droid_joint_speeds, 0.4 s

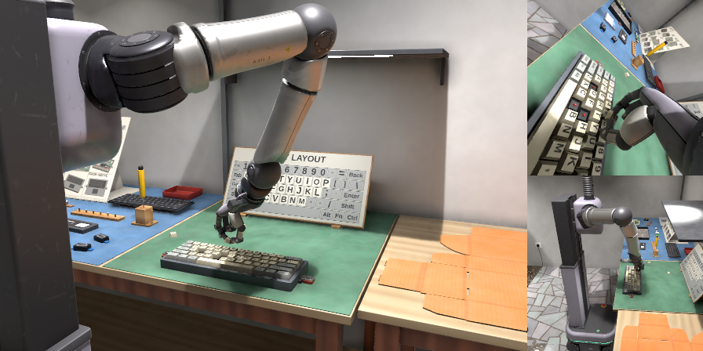R joints 114 39 12 117 -88 11 -12, 370 -125 44, 0 1 -100, 37 93 1, 6, tips 15 25 90, 15 50 91, 6 37 56, -9 35 50. Torso joints 806. Base. Camera -497 -587 421, 89 39 -22, 40 -92 -1

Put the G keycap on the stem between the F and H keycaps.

[0.04, -0.39, -0.28, -0.02, -0.64, 0.40, 0.32, 1.00, 0.000, 0.000, 0.000, 0.000, 0.000, 0.000, 0.000, 0.000, 0.000, 0.000, 0.000, 0.000, 0.001, 0.000, 0.000, 0.000]
